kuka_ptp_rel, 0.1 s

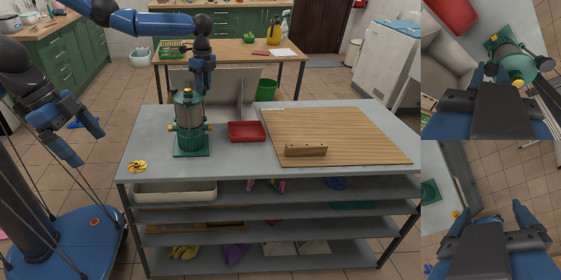R joints 7 -6 133 0 -102 0, 448 -260 328, 43 -5 -90, -11 -99 0, 94. L joints -2 50 38 0 -89 -43, 698 194 258, 0 0 -100, -71 -71 0, 30. Torso joints 845. Base. Camera 729 -718 682, -1 80 -59, 100 0 -1

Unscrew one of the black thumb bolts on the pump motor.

L: PTP_REL {A1 0.01, A2 -0.09, A3 0.19, A4 0.03, A5 -0.06, A6 11.84}
L: GRIP(0.3)
